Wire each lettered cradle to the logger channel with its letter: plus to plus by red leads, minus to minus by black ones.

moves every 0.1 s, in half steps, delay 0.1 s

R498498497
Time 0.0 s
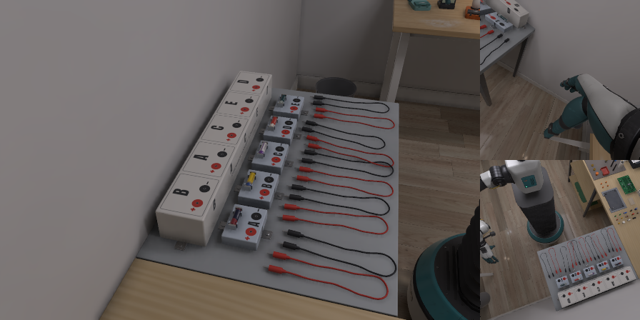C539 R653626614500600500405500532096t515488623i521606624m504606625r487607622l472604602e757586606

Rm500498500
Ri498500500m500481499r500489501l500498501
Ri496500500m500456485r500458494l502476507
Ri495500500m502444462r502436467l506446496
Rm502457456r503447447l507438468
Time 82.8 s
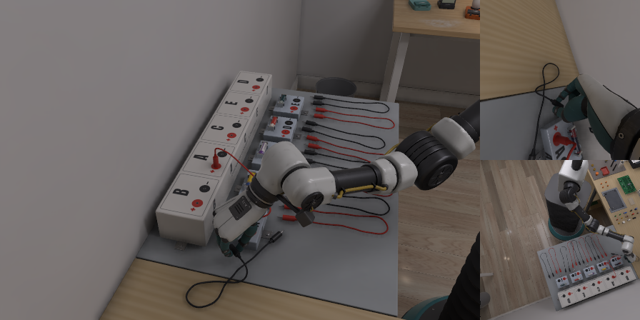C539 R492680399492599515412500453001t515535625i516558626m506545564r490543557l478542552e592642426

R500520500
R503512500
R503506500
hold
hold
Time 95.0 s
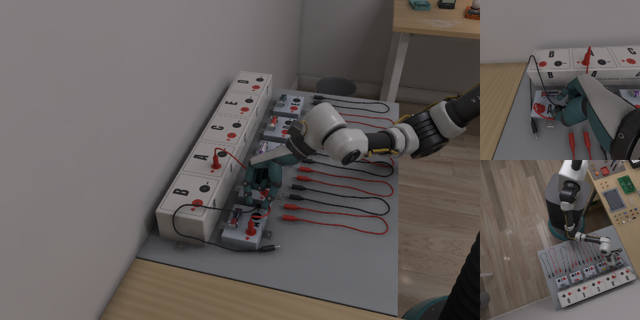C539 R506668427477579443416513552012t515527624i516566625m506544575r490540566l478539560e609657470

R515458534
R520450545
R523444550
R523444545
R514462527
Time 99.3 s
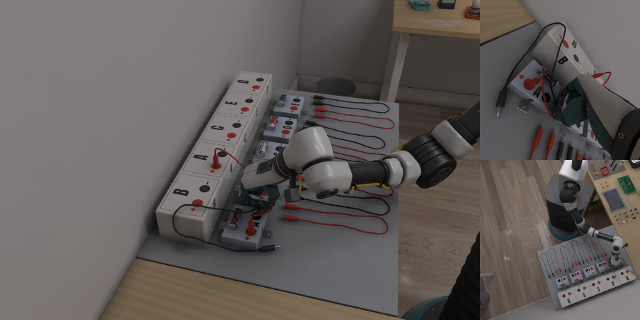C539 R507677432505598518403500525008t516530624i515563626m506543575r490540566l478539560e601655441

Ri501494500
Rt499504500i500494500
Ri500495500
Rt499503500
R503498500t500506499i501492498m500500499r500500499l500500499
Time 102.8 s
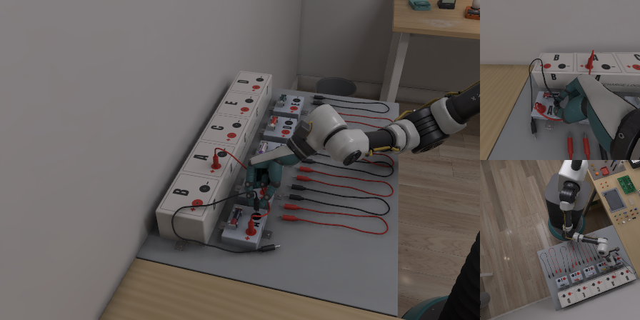C539 R506669425475577441410505544000t513535624i517557626m506545563r490542556l478542551e611657474

hold
R503504500498500501500
R503510500494500502500
R503510500
R503506500
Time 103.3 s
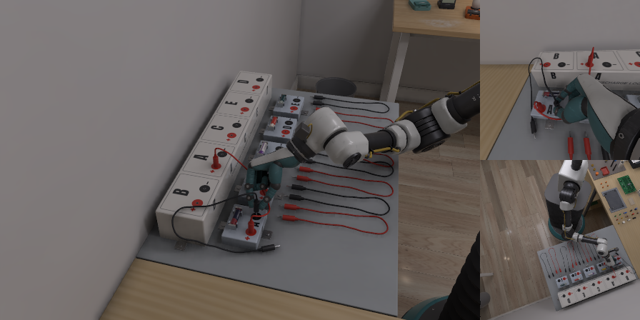C539 R506671425475575439410505544000t513535624i517557626m506545563r490542556l478542551e612658475

R502504499
R502504499
hold
hold
hold
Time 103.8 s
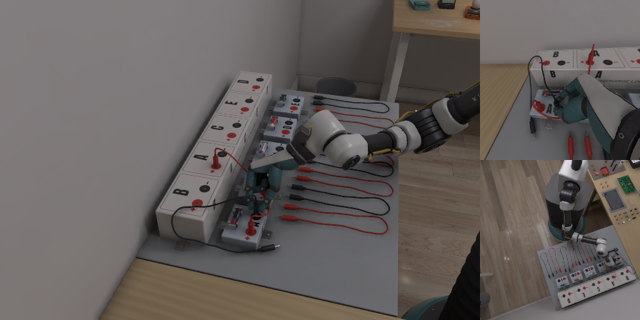C539 R505673425475575439410505544001t514535624i517557626m506545563r490542556l478542551e612658474

R500498500498486504500t503519493i502479491r499501500
R500500500496470505500
R500500503496460505500t503520493i500479491
R497498502500460503500i494482492
R494498502501460502500
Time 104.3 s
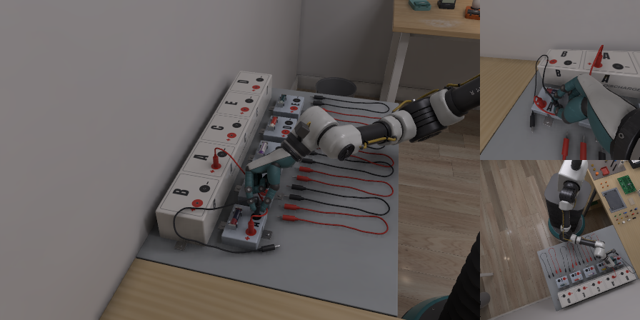C539 R506673426490573433402503518000t510535624i517555626m506545563r490543556l478542551e610653482

R494502499500466500500
R500502500500492500500i504479491
R504500499500520500500
R510500497500536500500
R510502497500540500500
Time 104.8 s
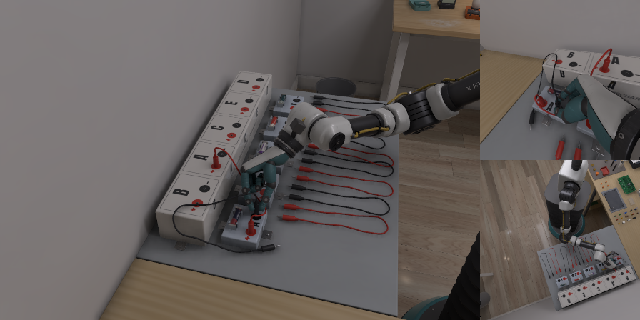C539 R505673426488573433402503521001t512534624i517555626m506545563r490543556l478542551e610652482

R508502497500540500500
R508502497500538500500
R506502498502524499500
hold
R502500499500502500500
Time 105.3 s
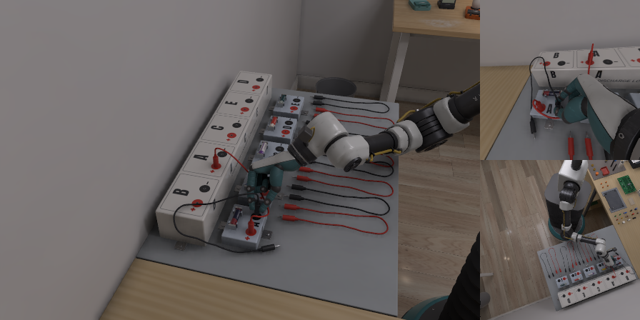C539 R506673425472573438410503544000t512534624i517555626m506545563r490543556l478542551e614658475

hold
hold
hold
hold
hold
hold
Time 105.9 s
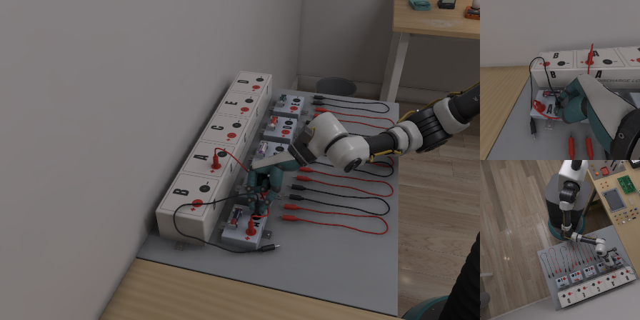C539 R506673425472573438410503544000t512535624i517555626m506545563r490543556l478542551e614659475

R503498500
hold
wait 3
Rm499500504
R502500499
Rm500500504
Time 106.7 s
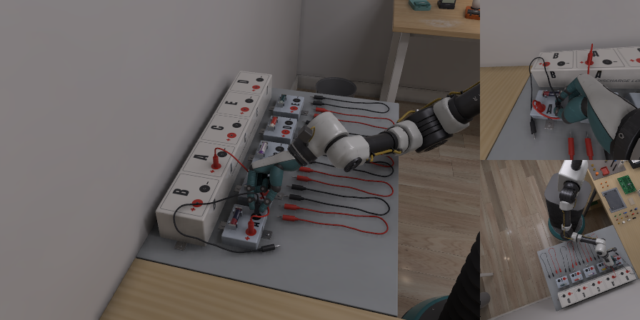C539 R506673426472573438410503544000t512535624i517555626m506544566r490543556l478542551e614658476

Rm500499503
hold
Rm500499502
Rm500499502
hold
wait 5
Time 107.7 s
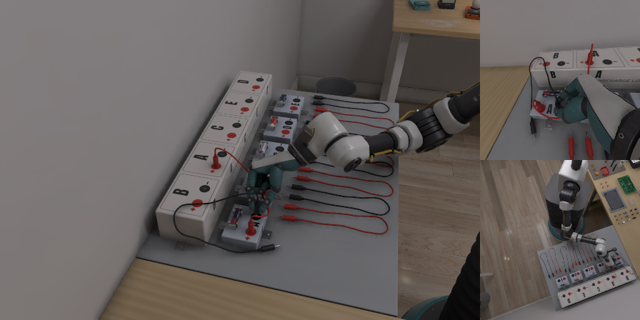C539 R506673426472573438410503544000t512535624i517556626m506541571r490543556l478542551e614658476

hold
Rm500497500
Rm500499503
hold
Rm500500503
Rm500499503
hold
Rm500499502
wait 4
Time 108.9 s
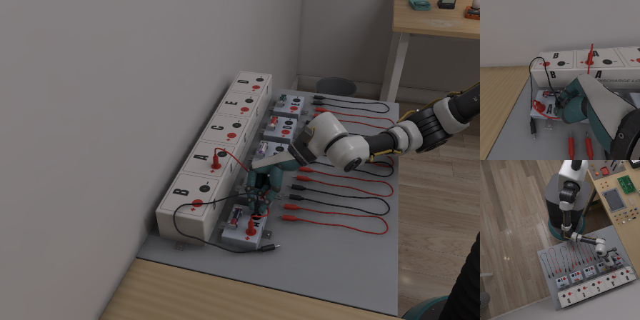C539 R506673426472573438410503544000t513535624i517556626m506540576r490543556l478542551e614658476

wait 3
Rm500497500
Rm500501504
hold
Rm500501505
hold
hold
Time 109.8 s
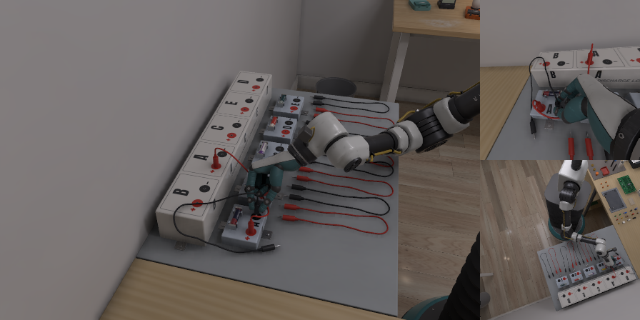C539 R506673426472573438410503544000t513535624i517556626m506539582r490543556l478542551e614658476

Rm500499503
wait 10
Rm500500503
hold
hold
Rm500499502
Rm500499502
Rm500499502
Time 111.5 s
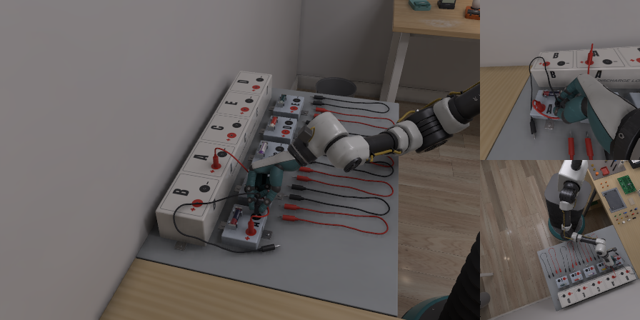C539 R506673426472573438410503544000t514535624i516556626m506537590r490543556l478542551e614658476

Rm500500503
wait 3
Rm500500502
hold
Rm500500502
Rm500500502
Rm500500502
Rm500500502
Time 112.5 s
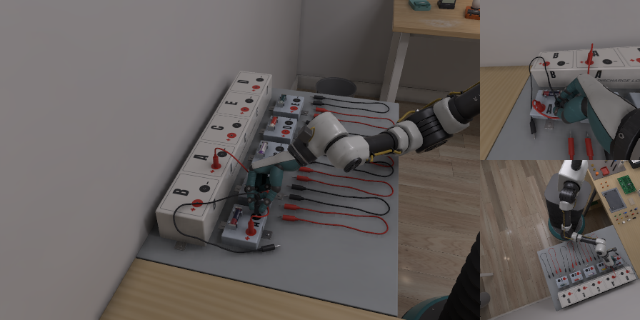C539 R506673426472573438410503544000t514534624i516556626m506537593r490543556l478542551e614658475

hold
hold
hold
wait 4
Rm500499502
Rm500502504
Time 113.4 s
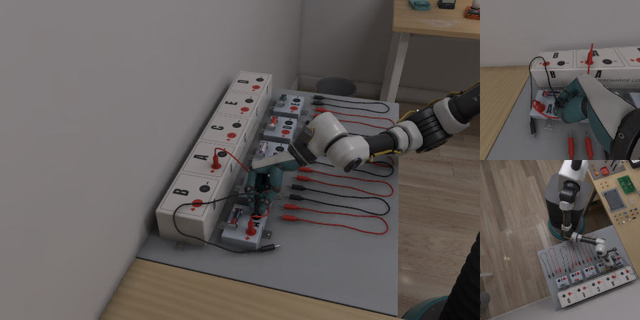C539 R506673426472573438410503544000t514534624i516556626m506537594r490543556l478542551e614659475

hold
Rm500502504
Rm500501503
Rm500501503
Rm500501503
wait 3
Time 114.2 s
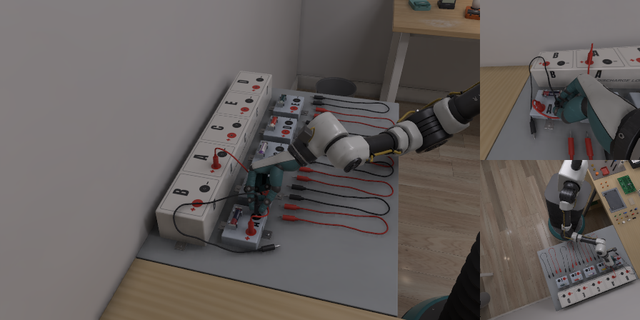C539 R506673426472573438410503544000t515534624i516556626m506540600r490543556l478542551e614659475

Rm499500502
hold
Rm500500502
Rm500500502
Rm500500502
Rm500500503
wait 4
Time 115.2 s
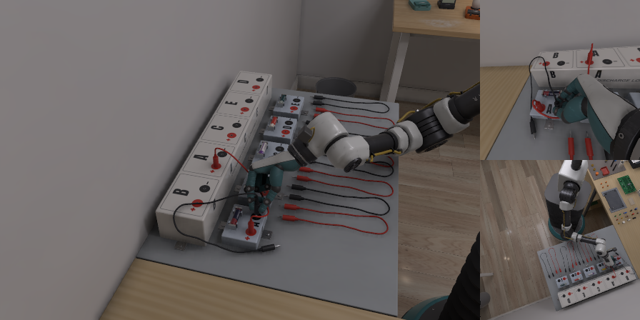C539 R506673426472573438410503544000t515534624i516556626m505540605r490543556l478542551e614659475

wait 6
Rm500501503
hold
hold
Rm500501503
hold
Rm500501503
hold
hold
hold
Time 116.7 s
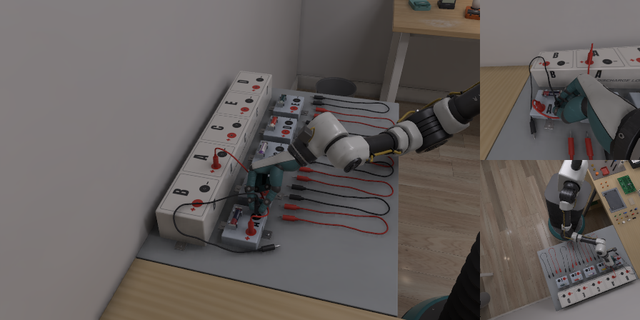C539 R506673426472573438410503544000t515534624i516556626m505543613r490543556l478542551e614659475

hold
Rm499502503
hold
hold
Rm500501502
Rm500501502
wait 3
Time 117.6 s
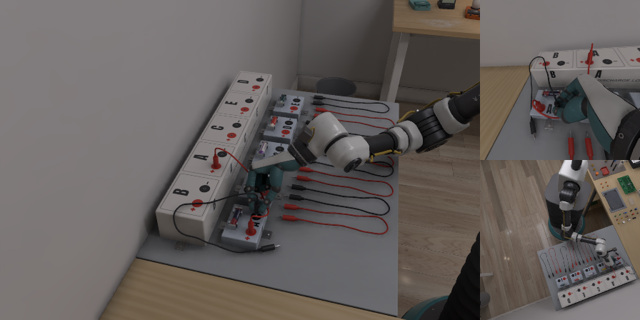C539 R506673426472573438410503544001t515534624i516556626m505544615r490543556l478542551e614659475

hold
hold
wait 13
R500498500500484500500
R497500500500470500500
R497500502500462500500
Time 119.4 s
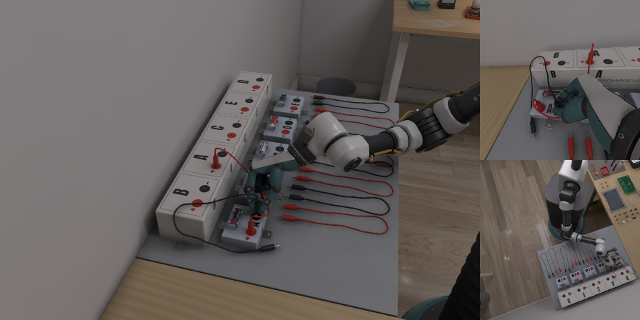C539 R506673425477573436407503537001t515534624i516556626m505544615r490543556l478542551e612656479

R496500501500462500500
R497500500500460500500
R497500500500466500500i502487495m500501501
R502500499500492500500m500501502
R506500498500520500500i502486495m500502502
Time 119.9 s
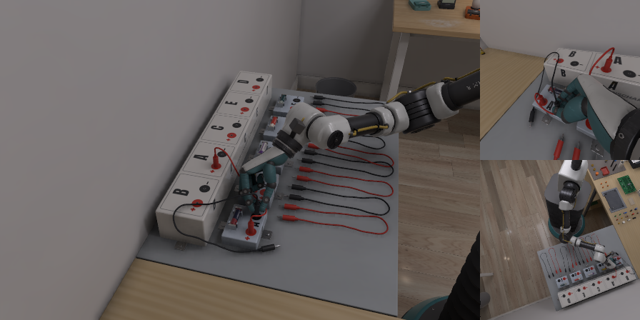C539 R505673426498573432400503507001t516535624i516557626m505544616r490543556l478542551e607650484

R508500497500536500500t500518493i503483494m500501502
R508500497500540500500
R506500495500540500500
R506500495500538500500
R505500496500526500500
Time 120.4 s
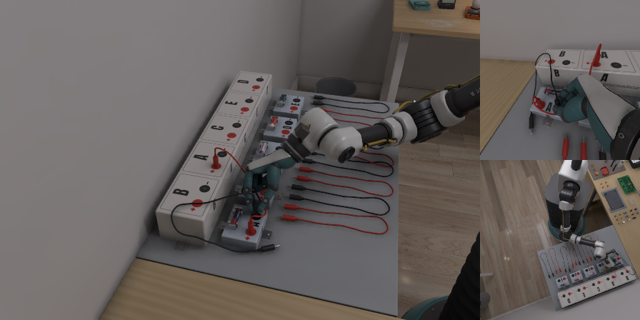C539 R506674426478573436407504537000t517538623i518559627m505545617r490543556l478542551e613657477

hold
hold
hold
R505500494509500513500
R509500491518498522500
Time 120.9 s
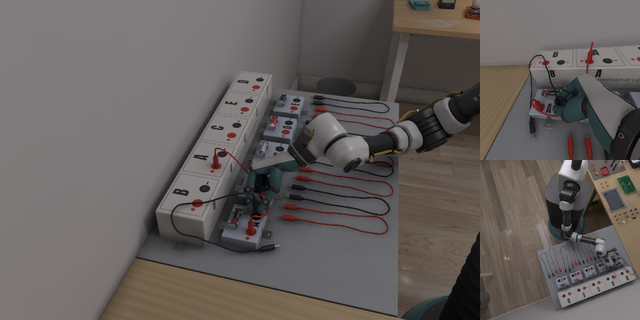C539 R506674426472573438410503544000t517538623i518559627m505545617r490543556l478542551e615659475

R508502494513484518500
R502502499506470508500
R497502502501464502500
R497502502500462500500
R498504501500462500500
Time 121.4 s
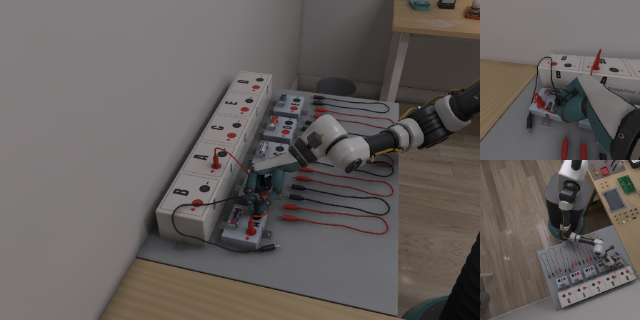C539 R506674425477575438403490523000t517538623i518560627m505545617r490543556l478542551e614655482

R497504500500466500500
R500500497500492500500
R505500496500520500500
R508500494500536500500
R506500495500540500500
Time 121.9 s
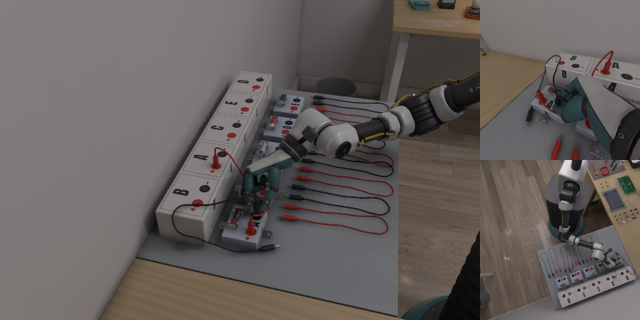C539 R506675425480575437402490519000t517538623i518560627m505545617r490543556l478542551e614655482

R505500494500542500500
R505500494500538500500
R504500495498526501500
hold
hold
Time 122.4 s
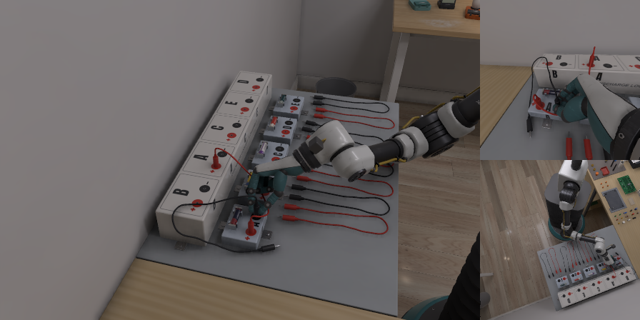C539 R506675425465575444410490543000t517538623i518560627m505545617r490543556l478542551e618662473

hold
Rt498488501i498506498m501496464r501497510l501498508
Rt498486501i498507497m501504451
R502498499t497485501i497508497m501504461
Rt499493501m500504489r500500502l500499503
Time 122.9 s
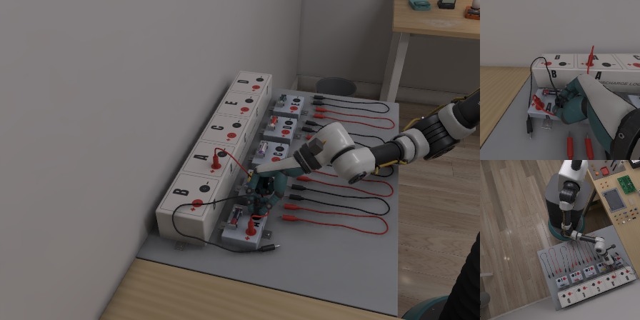C539 R506675425465575444410490543013t515527624i516565624m506546572r491540565l479539558e618662473

Rt500500501i499501501r500500501
R503494498500500500500l500500501
Rt500503500i500498501
R502496499
hold
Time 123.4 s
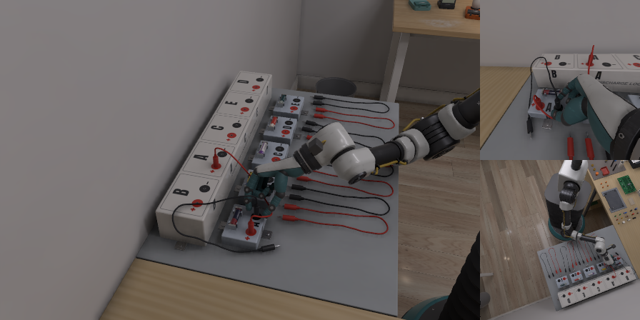C539 R506675425465575444410490543012t515528625i515566625m506544574r491540566l479539560e618662472

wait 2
R503494500
R503492500497500500500
R503490500492500496500
R501482502488500494500
R500470503485500493500
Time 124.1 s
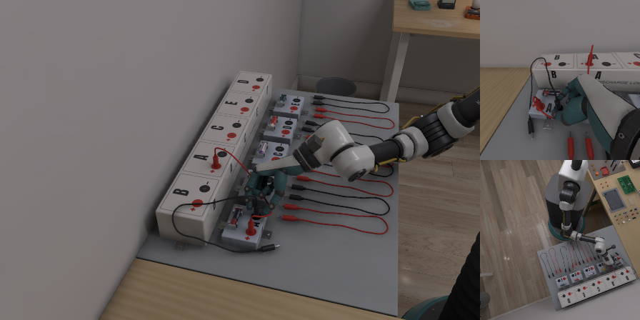C539 R506673425467572439410496544012t515528625i515566625m506544574r491540566l479539560e617660475

R498470501488500494500
R500480500
hold
hold
hold
R503498500t500505500i500496500
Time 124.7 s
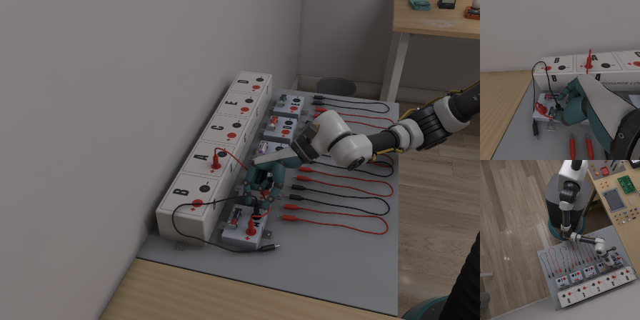C539 R506670425469571437410500544012t515528625i515566625m506544574r491540566l479539560e615658477

R503500500
Rt500505500i500496500
Rt500505500i501495500
Rt500505500
Rt500505500i501495500
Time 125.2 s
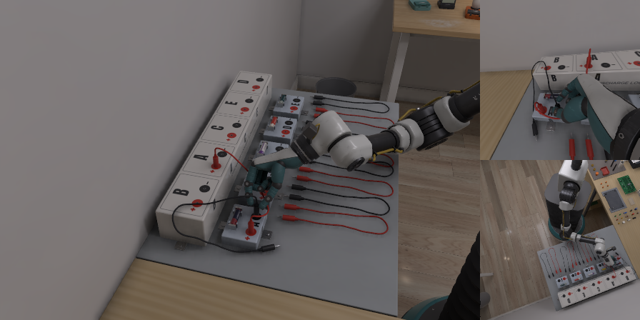C539 R506670426469571437410500544002t515535625i516560625m506544574r491540566l479539560e615658477

Rt500505500i500495500
Rt500501499i500495500
R503502500t500509497i501492497m500500499r500500499l500500499
R502506499t500511497i501491497m500500498r500500497l500500498
R500512500500492500500m500500497l500500497
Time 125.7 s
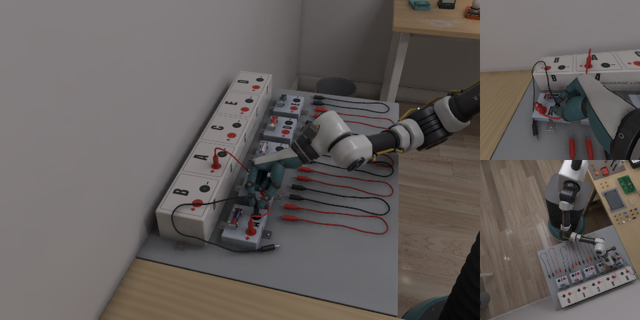C539 R506670425468570436410499544000t516538624i516556625m506544573r491540565l479539559e615658477

R501518502500486500500m500500497r500500497
R501522504502478499500r499501498
R501526504502480496500
R502526503502502496500
R506524498500526497500
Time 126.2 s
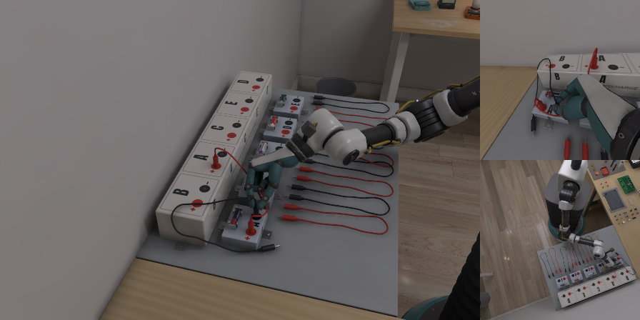C539 R506672426473570434407498536000t518538625i516556626m506544570r490541562l478539556e614656481

R508518497500526497500
hold
hold
hold
R502506499t499507498i501493498r500500501
R503496500t498500499i500500499m500500502r500500502l501500501
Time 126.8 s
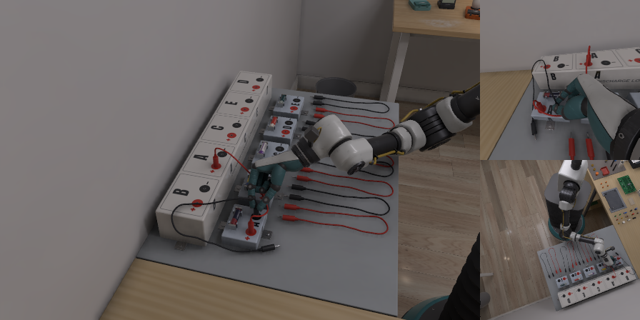C539 R506672426468570436410499544000t517539625i516557626m506544570r490541562l478539556e616659477

R506494508t498491499i499507499l500500502
R510492517t498489500i499510500m500500502r500500502
R518484532t499488499i499511500m500500502r500500502l500500502
R523472542t499494500i499506500
R528458549t500497500i500502500
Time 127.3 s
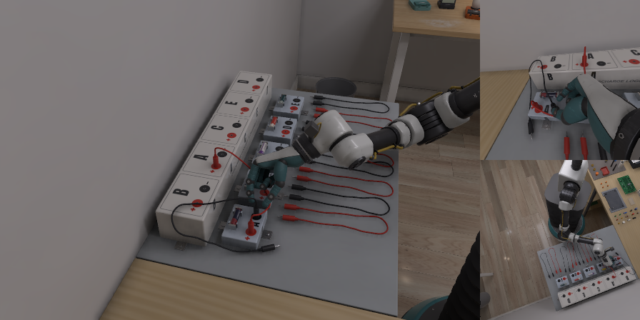C539 R508670431468570436410500544012t515528624i515566625m506544573r490541565l478539559e617654488

R527450545
R518462524
R507484507t500501500i500499500
hold
hold
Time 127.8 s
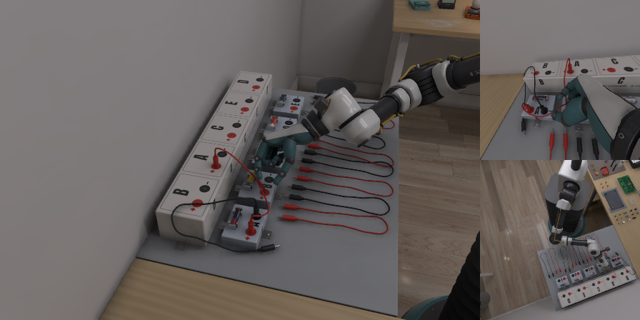C539 R512663438468570436410500544014t515527624i515567625m506544574r490541566l478539559e617641503

hold
hold
hold
R502498499
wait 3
R508492497
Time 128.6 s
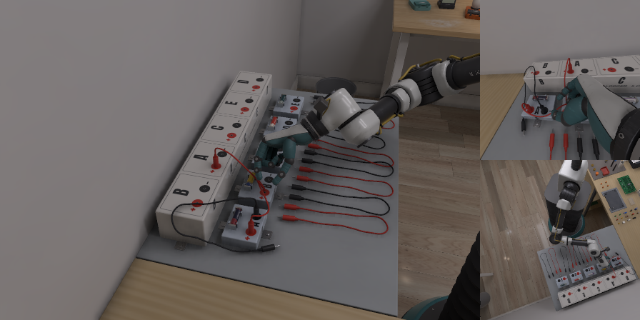C539 R512663438468570436410500544013t515527624i515566625m506544574r490541566l478539559e617642502

R511486492501504502500
R515484479504518502500
R515486467506534501500
R511492457507542500500
R505498452506546498500
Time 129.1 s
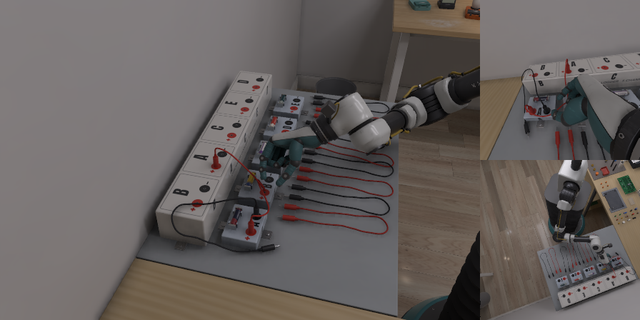C539 R515661433456572446421497561013t515527624i515566625m506544574r490541566l478539559e619657484

R500502448506548491500
R498502442507552485500
R496502436508552477500
R497504431509550471500
R493510426513544466500
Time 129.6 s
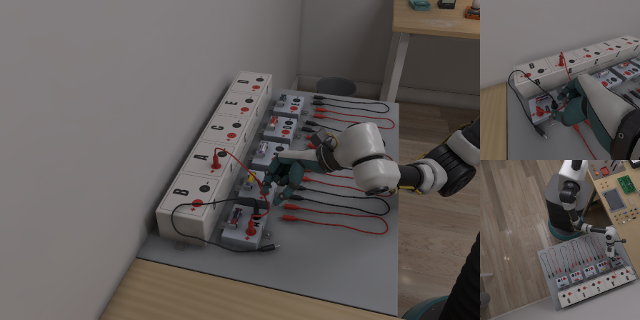C539 R513663418451584475458502591013t515527624i515566625m506544574r490541566l478539559e614663436

R492522424516536464500
R495532435514526468500
R499540454512516479500
R501544477507506490500
R501540492502502496500
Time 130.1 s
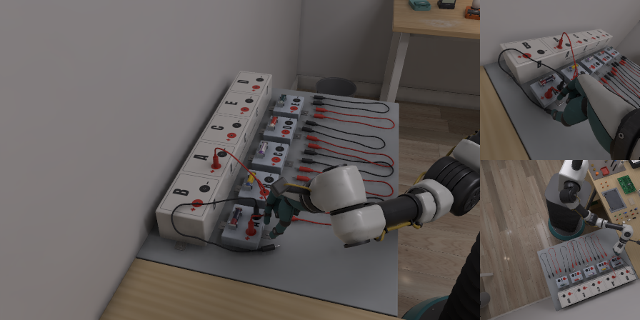C539 R512672406466594492474500597013t515527624i515566625m506544574r490541566l478539559e606651416

R502530499
R502518499
R502508499
hold
R504498499
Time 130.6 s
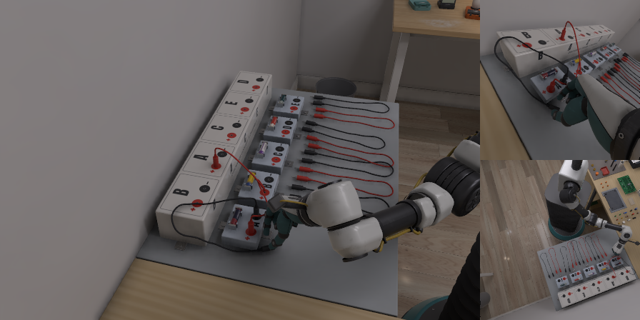C539 R512678406467594491475500597013t515527624i515566625m506544574r490541566l478539559e607652416

hold
hold
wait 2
R500508500
R500520500
R501524502
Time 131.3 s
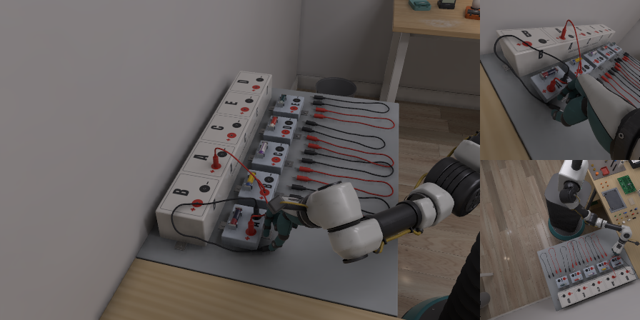C539 R512681406467594491475500597013t515527624i515566625m506544574r490541566l478539559e607652416

R502520499500500500500
R502518499
R502514499
R503506500
R503506500
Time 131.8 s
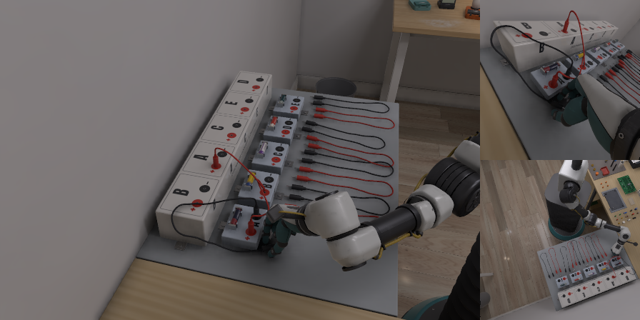C539 R512684406467594491475500597013t515527624i515566625m506544574r490541566l478539559e607652417

hold
hold
Rt500504500i500496500
hold
Ri500496500
Rt499505500i500495500
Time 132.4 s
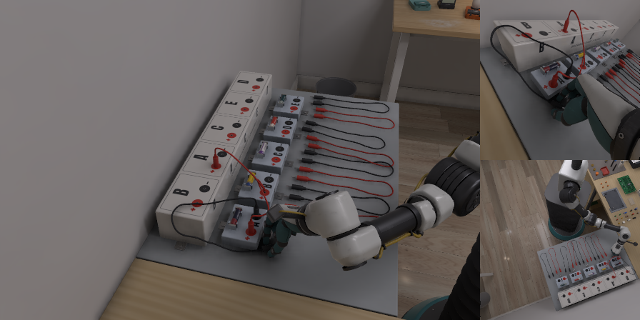C539 R512684406467594491474500597009t516529624i516563625m506544574r490541566l478539559e607652417

hold
Rt499505500i500495500
Rt499506500i500495500
Ri500495500
Rt499502499i500498499
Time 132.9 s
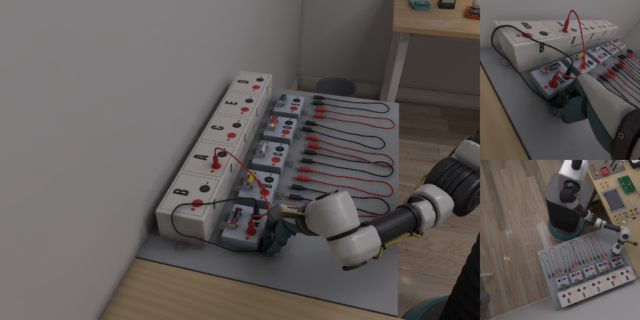C539 R512684406467594491475500597003t516533625i516558626m506544574r490541566l478539559e607652417

Rt499508497i501492497m500500499l501500499
Rt500514495i502487495m500500497r500500497l501500497
Rt501519493i503484493
Rt501518494m500500497r500500497
Rm500500497r500500497l501500498
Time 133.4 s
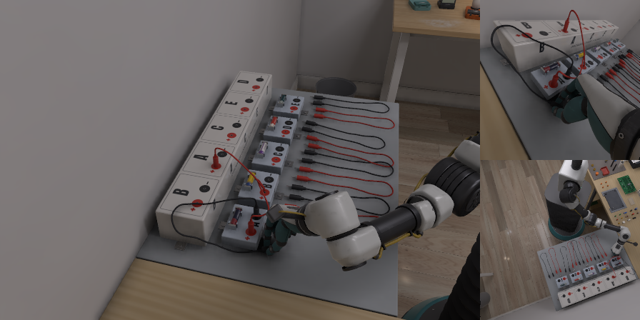C539 R512684406467594491475500597001t516534624i516555625m506544571r490541563l479539556e607652417

Rm500500497l501501498
Rm500500497r500500497l501501498
Rm500500497r500501497l500500498
hold
Rm500500497r500501497l500500498
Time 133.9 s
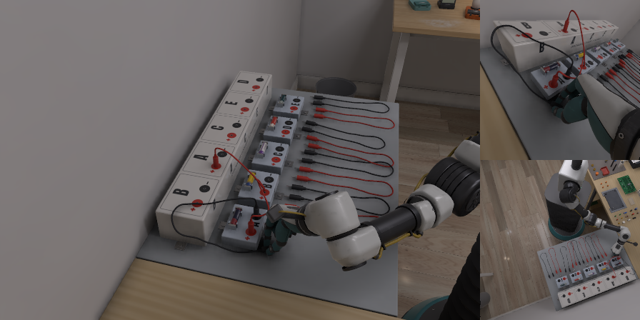C539 R512684406467594491475500597001t516534624i516555625m506544566r490541559l479540553e607652417

hold
hold
Rm500501497r500501498l500501499
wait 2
R509498499
R515492497502498499500
